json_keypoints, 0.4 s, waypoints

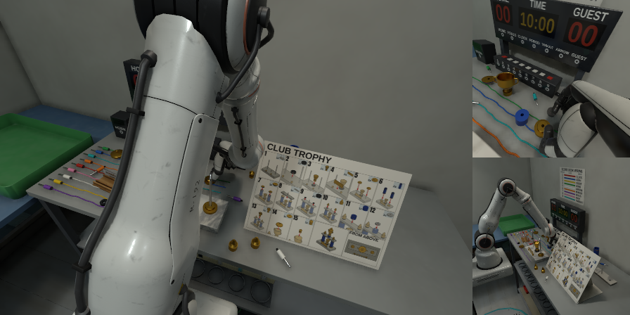R 613 102 60, -3 37 -93, 99 16 4, 17, tips 25 41 154, 24 96 156, 9 61 91, -14 58 81, -31 58 74. Base. Camera 17 -106 634, 77 16 -62, 27 -96 8
{"arm": {"points": [616.3, 57.7, 171.2, 595.0, 99.3, 59.1, 631.0, 105.1, 60.4], "thumb": [25.3, 40.7, 153.6], "index": [24.1, 95.8, 156.4], "middle": [9.3, 61.4, 90.7], "ring": [-13.9, 58.2, 81.0], "little": [-31.4, 58.2, 73.5]}, "base": [0.0, 0.0, 0.000]}

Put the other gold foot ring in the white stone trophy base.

{"arm": {"points": [616.7, 56.8, 171.6, 594.1, 98.2, 59.5, 632.2, 104.5, 60.8], "thumb": [24.2, 38.0, 154.7], "index": [24.1, 94.7, 156.5], "middle": [8.8, 61.7, 104.4], "ring": [-13.9, 57.3, 88.9], "little": [-30.3, 56.0, 80.9]}}
